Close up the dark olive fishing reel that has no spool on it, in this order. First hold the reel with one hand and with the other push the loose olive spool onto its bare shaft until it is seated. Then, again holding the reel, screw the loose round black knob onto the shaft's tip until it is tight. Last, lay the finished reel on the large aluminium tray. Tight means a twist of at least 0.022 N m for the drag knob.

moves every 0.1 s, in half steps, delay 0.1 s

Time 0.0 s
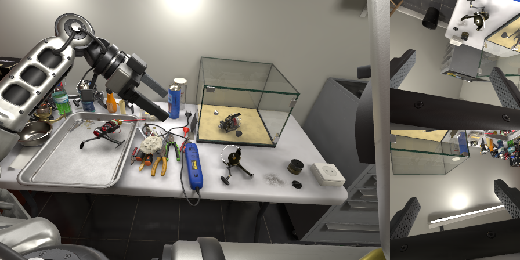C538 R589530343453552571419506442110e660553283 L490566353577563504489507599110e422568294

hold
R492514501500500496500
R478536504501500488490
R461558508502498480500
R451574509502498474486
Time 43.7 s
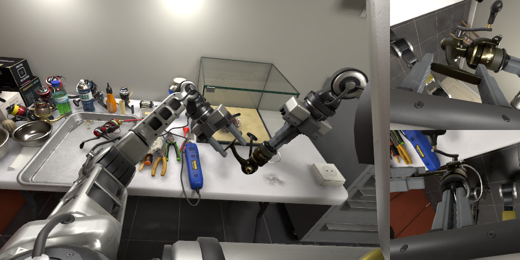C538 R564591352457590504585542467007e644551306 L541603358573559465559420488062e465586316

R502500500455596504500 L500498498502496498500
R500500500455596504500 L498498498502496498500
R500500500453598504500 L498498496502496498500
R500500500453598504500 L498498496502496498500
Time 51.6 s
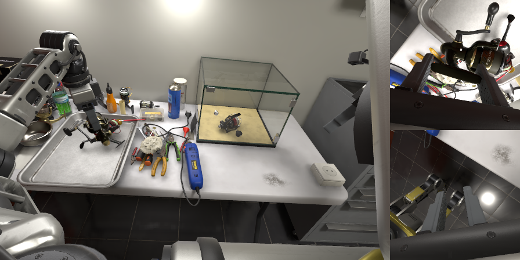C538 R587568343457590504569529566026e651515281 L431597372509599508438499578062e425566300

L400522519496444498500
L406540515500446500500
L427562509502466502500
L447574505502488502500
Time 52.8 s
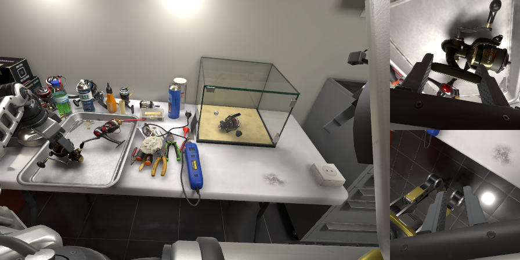C538 R587568343457590504569529566026e651515281 L405625372518594530413500550062e420575288

L497508494515500495500
L497506494513500495500
L497506494511500495500
L499508494508498497500
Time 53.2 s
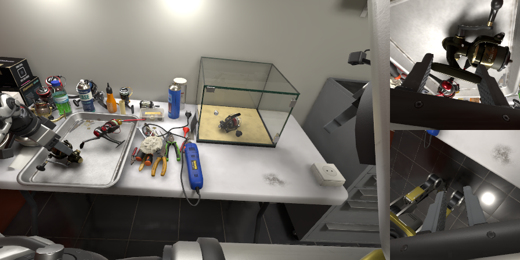C538 R587568343457590504569529566026e651515281 L404626371522589540413499549062e417577282

hold
L500506500502500500500
hold
hold
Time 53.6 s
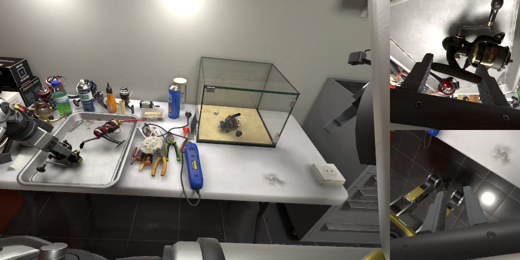C538 R587568343457590504569529566026e651515281 L404627371523588542413499549062e417577280

L502506502498500502522
hold
L500506500500500502500
hold
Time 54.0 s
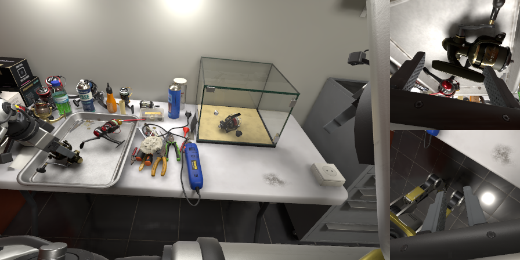C538 R587568343457590504569529566026e651515281 L404628371522588541413499549084e417577280

L498496498
L497480492e497498492
L492462481
L487444471
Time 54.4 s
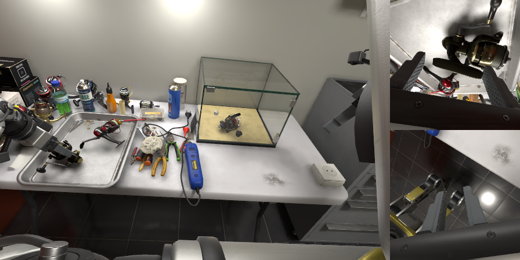C538 R587568343457590504569529566026e651514281 L403623369522588542413498549084e416576278

L485434464
L488430461
L488430459
L489444465
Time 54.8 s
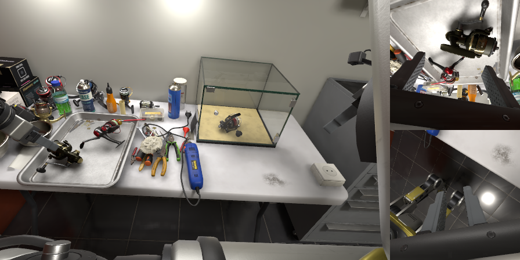C538 R587568343457590504569529566026e651514281 L401610361521588542413498549084e411570271

L494460477
L497480490
hold
hold
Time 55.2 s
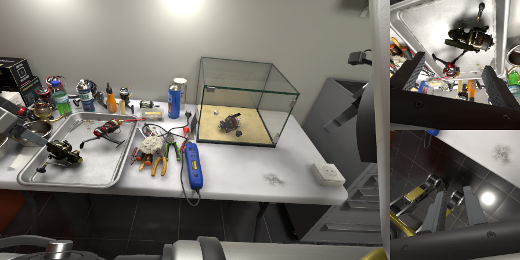C538 R587568343457590504569529566026e651514281 L399603357522588542413498549084e409564266

hold
hold
hold
hold
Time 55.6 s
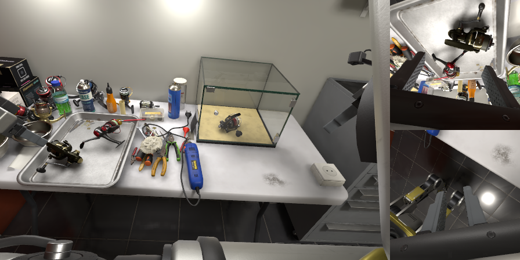C538 R587568343457590504569529566026e651514281 L399603357522588542413498549084e409564266

hold
hold
hold
hold
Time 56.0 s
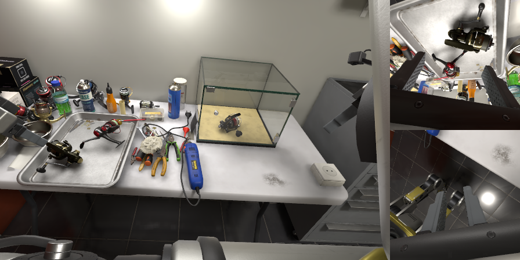C538 R587568343457590504569529566026e651514281 L399603357522588542413498549084e409564266

done
